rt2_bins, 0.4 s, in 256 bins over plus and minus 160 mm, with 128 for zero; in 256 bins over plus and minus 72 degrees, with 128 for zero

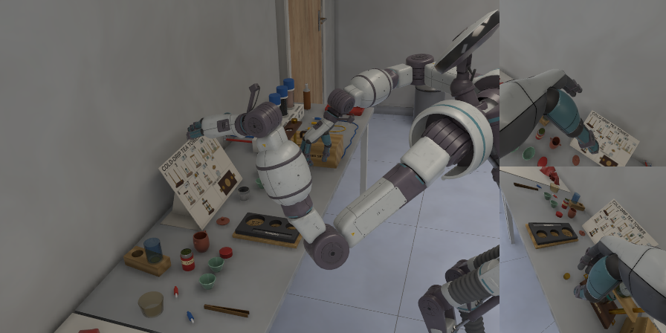R 642 155 186, 0 -1 -100, 49 87 -1, 40, tips 21 27 153, 34 88 155, 9 88 155. L 618 671 519, 76 -44 -49, -50 -86 -1, 119, tips 21 14 152, 30 -130 154, 6 -130 154. Base. Camera -613 1602 1189, 67 -58 -47, -68 -72 -8

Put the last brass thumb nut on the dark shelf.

0 162 150 73 128 128 132 169 128 128 128 128 128 128 128 128 128 128 128 128 128 128 128 0 128 128 128 128 128 128 128 128 128 128 128 128
